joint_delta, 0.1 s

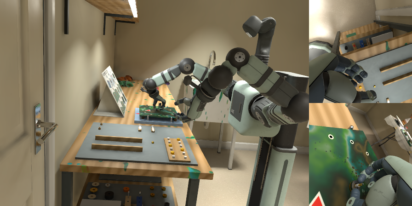R joints 117 6 -8 67 63 -72 90, 465 -405 49, 0 -2 -100, -92 -40 0, 7, tips 14 25 91, 16 50 92, 6 38 53, -9 36 47. L joints 146 72 68 93 85 -38 66, 473 335 267, 56 -79 -24, 14 -19 97, 25, tips 12 -21 105, 18 -58 106, 4 -58 106, -10 -58 102. Torso joints 621. Base. Camera 622 1201 500, -8 -97 -24, -99 5 9

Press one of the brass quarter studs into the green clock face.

R445498439405508352548493t501509496i501492496m500500500r500500500 L500500500499500500499501t500500500i500500500m500500500 B500500500
